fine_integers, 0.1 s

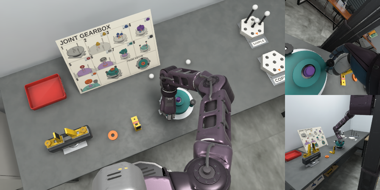R 366 -230 100, 0 1 -100, -97 26 0, 31, tips 13 18 104, 20 61 106, 5 61 105, -8 33 55, -18 33 50. Base. Camera 111 -36 1207, 31 -9 -95, -28 -96 0
36616,-22988,10046,-19054,24922,53,3076,1291,1772,10421,1951,6110,10571,495,6105,10523,-810,3342,5540,-1819,3298,4967,0,0,0

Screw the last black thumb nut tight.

36734,-22976,10093,-24964,19132,17,3085,1281,1786,10421,1949,6104,10572,492,6162,10531,-810,3345,5560,-1797,3292,4953,4,-20,-2
